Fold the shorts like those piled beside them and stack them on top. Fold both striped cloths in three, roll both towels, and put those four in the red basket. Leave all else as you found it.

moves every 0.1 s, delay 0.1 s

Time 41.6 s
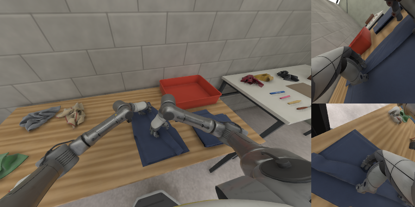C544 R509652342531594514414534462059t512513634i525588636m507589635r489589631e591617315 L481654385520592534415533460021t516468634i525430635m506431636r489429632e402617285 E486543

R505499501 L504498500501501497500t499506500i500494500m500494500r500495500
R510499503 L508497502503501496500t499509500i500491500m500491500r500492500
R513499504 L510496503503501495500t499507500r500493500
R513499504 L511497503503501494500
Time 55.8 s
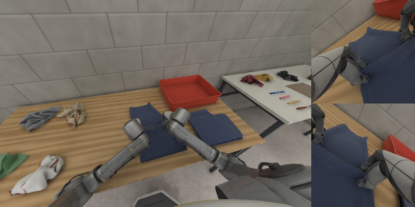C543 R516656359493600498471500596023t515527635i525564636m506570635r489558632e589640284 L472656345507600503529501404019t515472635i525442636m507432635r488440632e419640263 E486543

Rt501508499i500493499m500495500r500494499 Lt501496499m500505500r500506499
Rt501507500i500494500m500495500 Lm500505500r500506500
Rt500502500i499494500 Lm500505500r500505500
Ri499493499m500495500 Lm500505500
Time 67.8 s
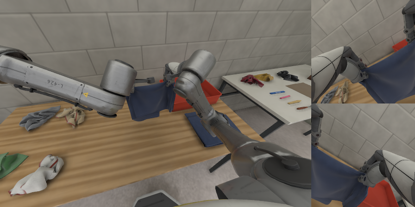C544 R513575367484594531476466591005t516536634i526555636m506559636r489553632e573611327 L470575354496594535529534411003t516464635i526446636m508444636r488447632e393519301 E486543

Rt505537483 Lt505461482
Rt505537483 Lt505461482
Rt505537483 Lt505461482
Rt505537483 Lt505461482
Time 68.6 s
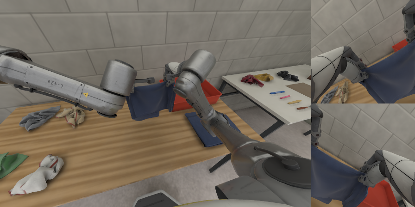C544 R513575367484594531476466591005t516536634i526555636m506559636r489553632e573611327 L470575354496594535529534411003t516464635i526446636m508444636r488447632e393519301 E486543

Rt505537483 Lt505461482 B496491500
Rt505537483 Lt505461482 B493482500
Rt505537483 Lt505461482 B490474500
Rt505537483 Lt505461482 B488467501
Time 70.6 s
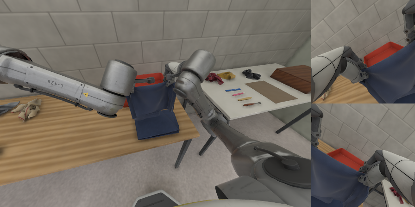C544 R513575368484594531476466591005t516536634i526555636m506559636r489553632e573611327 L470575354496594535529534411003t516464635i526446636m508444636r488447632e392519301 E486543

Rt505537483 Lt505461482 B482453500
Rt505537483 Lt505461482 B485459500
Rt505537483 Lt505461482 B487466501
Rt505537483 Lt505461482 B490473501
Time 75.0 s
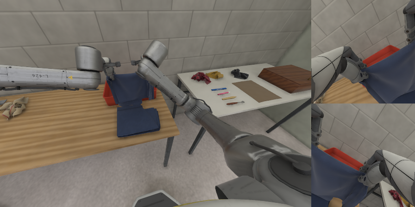C544 R482575397486594531479466592005t516536634i526555636m506559636r489553632e552600337 L437576385498594534525533409003t516464635i526446636m508444636r488447632e375526289 E486543

R497500521t505537483 L497499520t505461482
R496500521t505537483 L496500520t505461482
R495499520t505537483 L495500520t505461482
R495499520t505537483 L494499520t505461482
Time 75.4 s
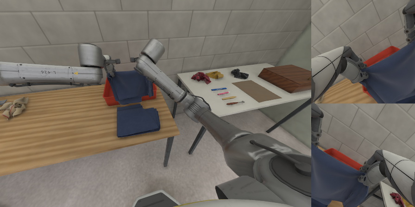C544 R479576406485594531479466592005t516536634i526555636m506559636r489553632e550597338 L435576394498594534525534409003t516464635i526446636m508444636r488447632e377527292 E486543

R496500519t505537483 L496499519t505461482
R498501513t505537483 L498501513t505461482e508503508
R499503507t505537483 L499503507t505461482
R499504504t505537483 L499504504t505461482
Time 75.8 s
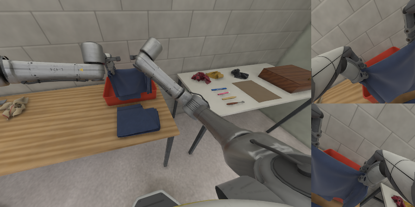C544 R477577414485594531479466592005t516536634i526555636m506559636r489553632e549594339 L433577402498594534525534409003t516464635i526446636m508444636r488447632e380529294 E486543

R499504504t505537483 L499505504t505461482
R499504504t505537483 L499505505t505461482
R500506504t505537483 L499505504t505461482
R500507502t505537483 L500507501t505461482
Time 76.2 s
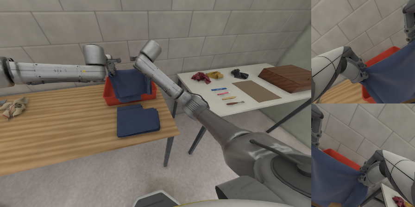C544 R477579416485594532479466592005t516536634i526555636m506559636r489553632e548595339 L432579405498594535525534409003t516464635i526446636m508444636r488447632e381530296 E486543

R501508500t505537483 L500508499t505461482
R501509498t505537483e503503499 L501509498t505461482
R501510498t505537483 L501509499t505461482
R501510499t505537483 L501510499t505461482
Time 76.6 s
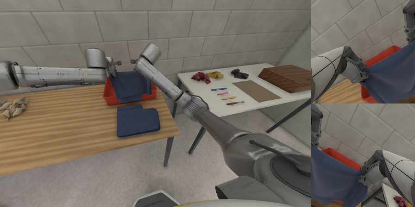C544 R477583417485594532479466592005t516536634i526555636m506559636r489553632e549596338 L432583406498594535525534410003t516464635i526446636m508444636r488447632e381533297 E486543

R501510498500500500500t505537483 L501510498t505461482
R501510494t505537483 L501510494t505461482
R502509490t505537483 L502509490t505461482
R503509489t505537483 L503509488t505461482
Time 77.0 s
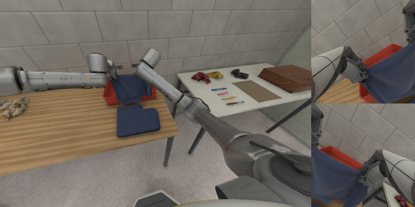C544 R477588416485594532479466592005t516536634i526555636m506559636r489553632e550599336 L432588405498594535525534409003t516464635i526446636m508444636r488447632e381536297 E486543

R503509489t505537483 L503509488t505461482e499504500
R503510489t505537483 L503509489t505461482
R504510489t505537483 L503510489t505461482
R504510488t505537483 L503511488t505461482
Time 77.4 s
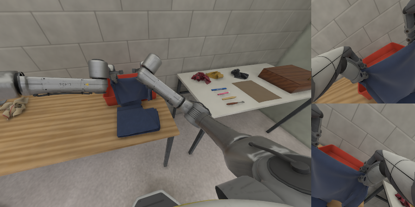C544 R478592412485594532479465592005t516536634i526555636m506559636r489553632e552604334 L433592401498594535525534410003t516464635i526446636m508444636r488447632e379538296 E486543

R504511487501500500500t505537483 L503511487501500500500t505461482
R503510487t505537483 L503510487t505461482
R503511487502500501500t505537483 L503511487501500501500t505461482
R503511487t505537483 L504511487501500501500t505461482
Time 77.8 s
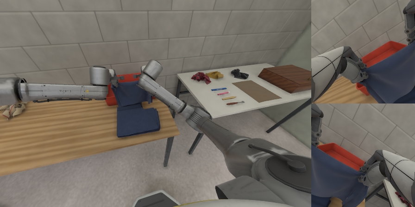C544 R479597408485593533479465591005t516536634i526555636m506559636r489553632e555609331 L434597396498593536525535410003t516464635i526446636m508444636r488447632e377541295 E486543

R504511487501500500500t505537483 L504511487502500500500t505461482
R504510488501500500500t505537483 L503510488502500500500t505461482
R503510488502500500500t505537483 L503511488t505461482e498508499
R503510489t505537483 L503510489501500501500t505461482e499507500
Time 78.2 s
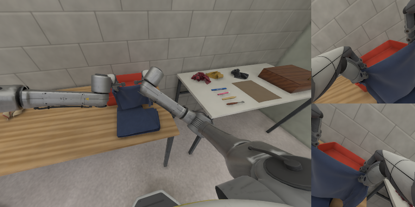C544 R480602403484592535480462590005t516536634i526555636m506559636r489553632e557614327 L436602392497592538525538411003t516464635i526446636m508444636r488447632e375546294 E486543

R503509489502501500500t505537483 L503510489502500501500t505461482e499507500
R503509489t505537483 L503510489t505461482e499509500
R503510489501500501500t505537483 L503509490501500500500t505461482e500509500
Rt505537484 L502505493501500500500t505461482
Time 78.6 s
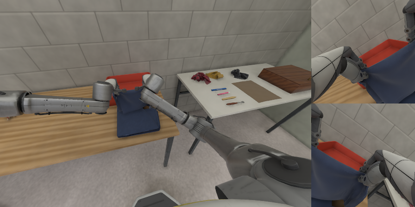C544 R481607399485592537481460590005t516536634i526555636m506559636r489553632e559619323 L436607388496591540525540412003t516464635i526446636m508444636r488447632e375549294 E486543

R501501498t505537484 L501501497t505461482
Rt505537483 Lt505461482
Rt505537483 Lt505461482
R501498498501500500500t505537483 Lt505461482
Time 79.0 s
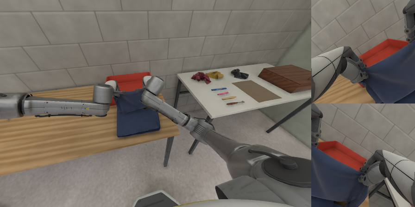C544 R481608398484591537481460590004t516536634i526555636m506559636r489553632e560620322 L437608386496591541525540412003t516464635i526446636m508444636r488447632e374549293 E486543

Rt505537483 Lt505461482
R501499499t505537483 L501499499t505461482
Rt505537483 Lt505461482
Rt505537483 Lt505461482
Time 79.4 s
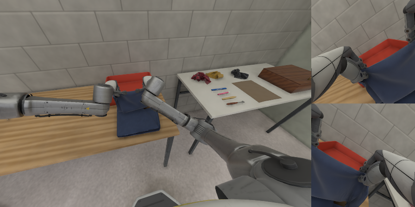C544 R481608397484591538480459589004t516536634i526555636m506559636r489553632e560621322 L437608386496591541525540412003t516464635i526446636m508444636r488447632e374549293 E486543

Rt505537483 Lt505461482
Rt505537483 Lt505461482
Rt505537483 Lt505461482
Rt505537483 Lt505461482
Rt505537483 Lt505461482
Rt505537483 Lt505461482
Rt505537483 Lt505461482
R500499498t505537483 L501499498t505461482
R501502495t505537483 L502502495t505461482
R502505492501500500500t505537483 L502505492501500500500t505461482
R503506491t505537483 L502506491t505461482
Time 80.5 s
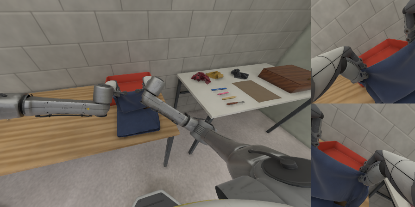C544 R481608397484591538480459589004t516536634i526555636m506559636r489553632e560621321 L437608386496591541525540412003t516464635i526446636m508444636r488447632e374550293 E486543

R503506491t505537483e506504495 L503506491501500500500t505461482
R502506491501500500500t505537483 L503506491t505461482
R503507491t505537483 L503507490501500501500t505461482
R503507489501500501500t505537483 L503506489t505461482
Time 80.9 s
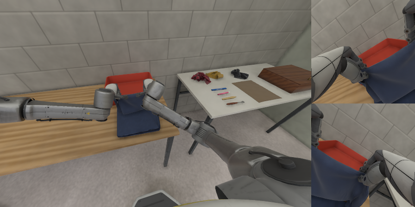C544 R482611394484591539481458589004t516536634i526555636m506559636r489553632e563623319 L438612383496591542525541413003t516464635i526446636m508444636r488447632e374553293 E486543

R503505488502500501500t505537483 L503505488502500500500t505461482
R503505487t505537483 L503505487502500500500t505461482
R503505487502500500500t505537483 L503506487502500501500t505461482e501506501
R503506487502500500500t505537483 L504506487502500501500t505461482
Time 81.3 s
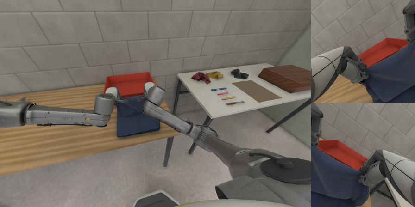C544 R483614390483590541481456588004t516536634i526555636m506559636r489553632e564627315 L439614378496590544525543414003t516464635i526446636m508444636r488447632e373556292 E486543

R504506487502500501500t505537483 L504506487t505461482
R504506487502500501500t505537483 L503505487502500500500t505461482
R504506487t505537483 L503506487t505461482
R503507487502501500500t505537483e506505490 L503507487502500501500t505461482
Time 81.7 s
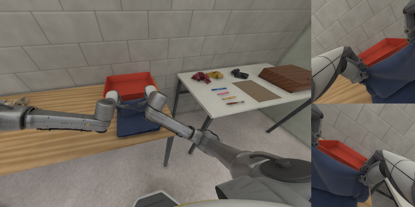C544 R485616385482588543481454587004t516536634i526555636m506559636r489553632e567630310 L440616373495589546525546415003t516464635i526446636m508444636r488447632e372558291 E486543

R503507487502501500500t505537483 L504507487502500501500t505461482
R503508487502500501500t505537483 L504508487502499501500t505461482
R504508487502500501500t505537483 L504508487503499501500t505461482
R504508488503500501500t505537483 L504507487503500501500t505461482e501508500
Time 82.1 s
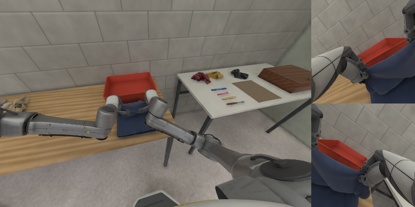C544 R486620380482587546482451586004t516536634i526555636m506559636r489553632e569633306 L442620369494587549525548416003t516464635i526446636m508444636r488447632e372563291 E486543

R504508487t505537483 L503508487502500500500t505461482
R503507487502500501500t505537483 L503508487502500500500t505461482
R503507488502500501500t505537483 L503507488502500501500t505461482
R502504493502500500500t505537483 L502504493t505461482
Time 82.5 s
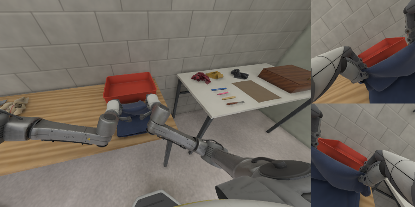C544 R487624375481585548483449584004t516536634i526555636m506559636r489553632e572637300 L443624364494585552525552418003t516464635i526446636m508444636r488447632e373567290 E486543

R501501497t505537483 L501501497t505461482
Rt505537483 Lt505461482
Rt505537483 Lt505461482
Rt505537483 Lt505461482
Rt505537483 Lt505461482
